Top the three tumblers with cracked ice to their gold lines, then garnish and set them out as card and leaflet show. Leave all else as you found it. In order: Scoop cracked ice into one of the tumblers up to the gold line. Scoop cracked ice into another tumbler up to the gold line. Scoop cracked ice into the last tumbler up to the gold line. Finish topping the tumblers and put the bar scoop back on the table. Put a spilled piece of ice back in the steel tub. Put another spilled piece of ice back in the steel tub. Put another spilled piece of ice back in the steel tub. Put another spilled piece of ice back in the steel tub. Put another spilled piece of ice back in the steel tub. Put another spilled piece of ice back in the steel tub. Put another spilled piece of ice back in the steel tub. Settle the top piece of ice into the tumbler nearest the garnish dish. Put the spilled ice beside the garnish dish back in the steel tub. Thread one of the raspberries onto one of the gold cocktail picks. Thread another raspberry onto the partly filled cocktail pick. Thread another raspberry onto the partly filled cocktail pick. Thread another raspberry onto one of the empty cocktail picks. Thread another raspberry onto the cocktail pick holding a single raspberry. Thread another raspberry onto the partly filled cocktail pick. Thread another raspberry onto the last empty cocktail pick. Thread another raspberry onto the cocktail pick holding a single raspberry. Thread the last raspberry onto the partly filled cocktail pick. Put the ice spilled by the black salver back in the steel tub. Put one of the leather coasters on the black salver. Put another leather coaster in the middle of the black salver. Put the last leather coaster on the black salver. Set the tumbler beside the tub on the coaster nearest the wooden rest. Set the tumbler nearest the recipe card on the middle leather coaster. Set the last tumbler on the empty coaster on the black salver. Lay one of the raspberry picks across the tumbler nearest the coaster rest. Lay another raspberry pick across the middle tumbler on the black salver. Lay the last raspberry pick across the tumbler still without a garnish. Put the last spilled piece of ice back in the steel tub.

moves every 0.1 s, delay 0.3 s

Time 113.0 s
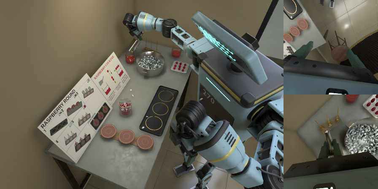C547 R498733616538588529561500421015e546680564 L537683347500600500543500410110e595662309

R507500506492500510500
R509500507490500513500e524499510
R510502507489500515500
R509506506488500515500
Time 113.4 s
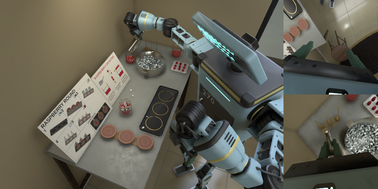C547 R499732616536589528561500421015e548679565 L537683347500600500543500410110e595662309

R508508506488500515500
R507510506489500515500
R508510504489501515500
R510510501489501514500
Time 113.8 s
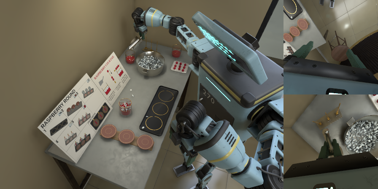C547 R503734619515598511561500421015e558679569 L537683347500600500543500410110e595662309

R515509493490500513500
R522508482492500512500e550514507
R527508474492500510500e558516502
R529507470492500510500e557516498
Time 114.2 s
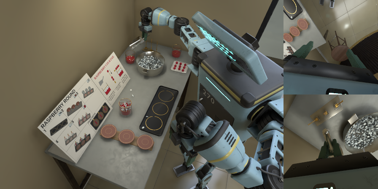C547 R507739621493600494561499420015e567682572 L537683347500600500543500410110e595662309

R530507468492500509500e555516493
R529507469492500509500e551517489
R524505475493500508500e539515489
R517503482495500506500e527511491
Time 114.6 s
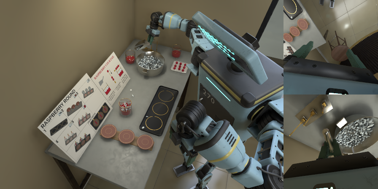C547 R518742611476596483561500420015e591688573 L537683347500600500543500410110e595662309

R510502490e514506495
R503500496499499501500
hold
hold
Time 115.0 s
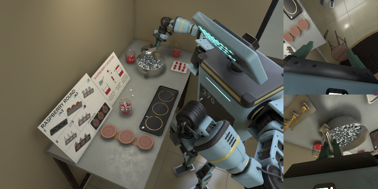C547 R529745600465590474560500420015e609694569 L537683347500600500543500410110e595662309

hold
hold
hold
B504500493
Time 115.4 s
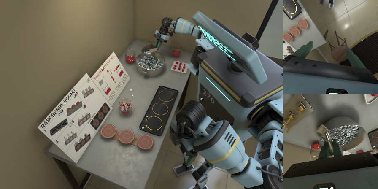C547 R529745599465590473561500421015e610695568 L537683347500600500543500410110e595662309

B514500477
B526500460
B534501448
B536501444
